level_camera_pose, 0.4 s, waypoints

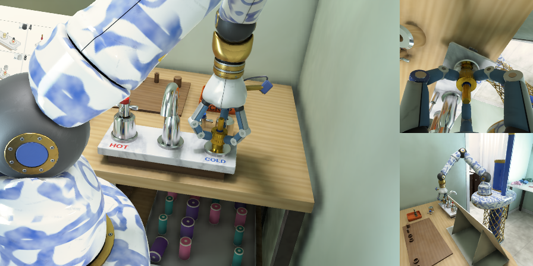R 84 447 721, 0 100 1, -20 1 -98, 30, tips 0 -23 132, 19 12 133, -20 12 133. Base. Camera 1372, 5 52 85, 100 -10 0
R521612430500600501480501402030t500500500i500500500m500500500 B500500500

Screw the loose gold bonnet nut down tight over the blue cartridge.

R521612430500600500435500424013t500504498i493495495m509495496
